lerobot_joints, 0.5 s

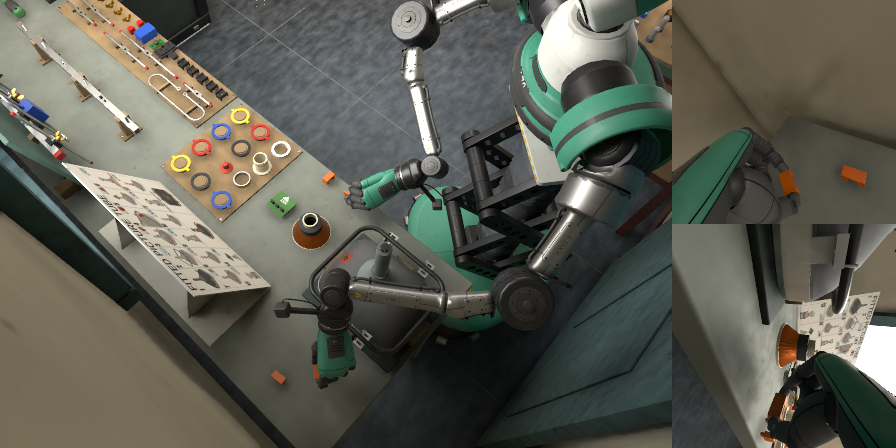R joints 67 10 -111 96 -4 -87 49, 451 37 33, 56 -53 -63, 71 70 4, 13, tips 15 28 124, 15 68 125, 6 44 67, -10 40 60, -21 40 54. L joints 45 44 -42 72 17 -90 119, 566 468 59, 25 3 -97, 15 -99 1, 13, tips 15 -28 124, 15 -68 126, 7 -44 67, -10 -40 59, -21 -40 54. Torso joints 267. Base. Camera 539 674 1152, -3 -44 -90, -100 8 0
{"right_j1.pos": 66.9, "right_j2.pos": 9.8, "right_j3.pos": -111.2, "right_j4.pos": 96.2, "right_j5.pos": -3.8, "right_j6.pos": -87.2, "right_j7.pos": 49.4, "right_grip.pos": 14, "right_thumb_x.pos": 15.3, "right_thumb_y.pos": 27.5, "right_thumb_z.pos": 124.1, "right_index_x.pos": 15.4, "right_index_y.pos": 67.8, "right_index_z.pos": 125.2, "right_middle_x.pos": 6.5, "right_middle_y.pos": 43.6, "right_middle_z.pos": 67.4, "right_ring_x.pos": -9.6, "right_ring_y.pos": 39.9, "right_ring_z.pos": 59.6, "right_little_x.pos": -21.2, "right_little_y.pos": 39.7, "right_little_z.pos": 54.0, "left_j1.pos": 44.8, "left_j2.pos": 44.4, "left_j3.pos": -41.6, "left_j4.pos": 72.5, "left_j5.pos": 16.7, "left_j6.pos": -89.8, "left_j7.pos": 118.9, "left_grip.pos": 14, "left_thumb_x.pos": 15.0, "left_thumb_y.pos": -27.6, "left_thumb_z.pos": 124.0, "left_index_x.pos": 14.8, "left_index_y.pos": -67.6, "left_index_z.pos": 125.6, "left_middle_x.pos": 6.7, "left_middle_y.pos": -43.7, "left_middle_z.pos": 66.8, "left_ring_x.pos": -9.6, "left_ring_y.pos": -39.8, "left_ring_z.pos": 59.1, "left_little_x.pos": -21.3, "left_little_y.pos": -39.9, "left_little_z.pos": 53.7, "t1.pos": 267.1, "forward.pos": 0.0, "left.pos": 0.0, "turn_left.pos": 0.0}

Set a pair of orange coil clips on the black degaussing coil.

{"right_j1.pos": 67.4, "right_j2.pos": 18.3, "right_j3.pos": -103.2, "right_j4.pos": 108.8, "right_j5.pos": 0.2, "right_j6.pos": -89.3, "right_j7.pos": 58.0, "right_grip.pos": 0, "right_thumb_x.pos": 15.3, "right_thumb_y.pos": 36.5, "right_thumb_z.pos": 122.1, "right_index_x.pos": 16.6, "right_index_y.pos": 57.6, "right_index_z.pos": 122.9, "right_middle_x.pos": 6.5, "right_middle_y.pos": 44.1, "right_middle_z.pos": 63.4, "right_ring_x.pos": -10.1, "right_ring_y.pos": 41.3, "right_ring_z.pos": 56.9, "right_little_x.pos": -21.3, "right_little_y.pos": 41.0, "right_little_z.pos": 51.3, "left_j1.pos": 46.4, "left_j2.pos": 54.9, "left_j3.pos": -37.9, "left_j4.pos": 91.1, "left_j5.pos": 25.3, "left_j6.pos": -91.0, "left_j7.pos": 101.8, "left_grip.pos": 0, "left_thumb_x.pos": 15.8, "left_thumb_y.pos": -38.6, "left_thumb_z.pos": 121.5, "left_index_x.pos": 16.3, "left_index_y.pos": -56.1, "left_index_z.pos": 122.9, "left_middle_x.pos": 6.7, "left_middle_y.pos": -44.3, "left_middle_z.pos": 63.6, "left_ring_x.pos": -10.5, "left_ring_y.pos": -41.5, "left_ring_z.pos": 56.9, "left_little_x.pos": -21.4, "left_little_y.pos": -41.5, "left_little_z.pos": 51.4, "t1.pos": 266.7, "forward.pos": 0.0, "left.pos": -0.1, "turn_left.pos": 0.0}
